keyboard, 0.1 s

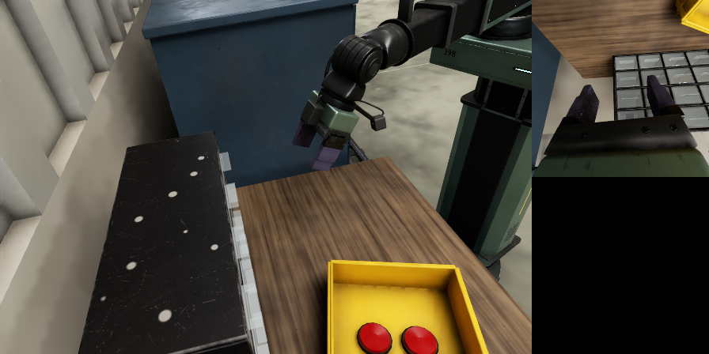R 47 380 562, -46 88 -12, 32 3 -95, 76. Camera 608, -7 61 79, 99 11 0

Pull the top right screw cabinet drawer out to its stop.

> a21 r7 s10 k1 e2 j3
